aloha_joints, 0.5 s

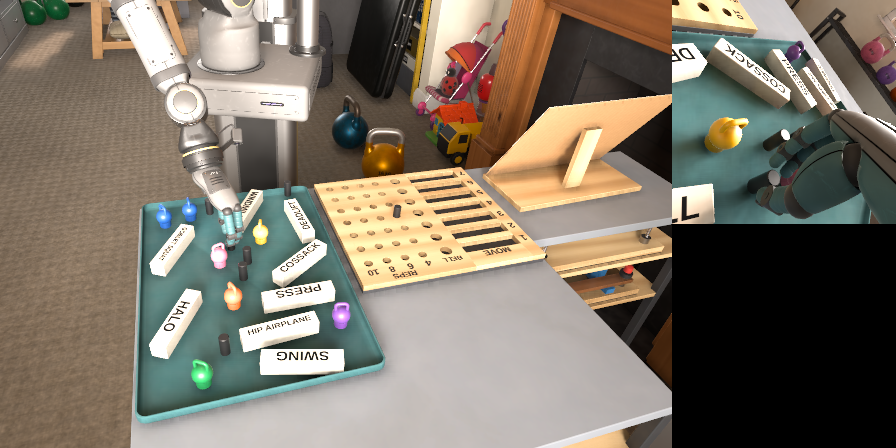R joints 38 58 45 113 49 -10 -105, 496 94 39, 0 0 -100, 81 59 0, 20, tips 12 23 105, 18 55 106, 4 56 106. Torso joints 516. Base. Camera 1133 298 548, -80 -3 -60, -7 100 5
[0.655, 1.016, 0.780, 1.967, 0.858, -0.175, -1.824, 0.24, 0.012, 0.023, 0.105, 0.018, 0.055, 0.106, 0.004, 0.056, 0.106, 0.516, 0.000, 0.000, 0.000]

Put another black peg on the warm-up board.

[0.663, 1.039, 0.788, 1.966, 0.812, -0.193, -1.799, 0.00, 0.012, 0.029, 0.104, 0.018, 0.049, 0.105, 0.004, 0.047, 0.105, 0.516, 0.000, 0.000, 0.000]
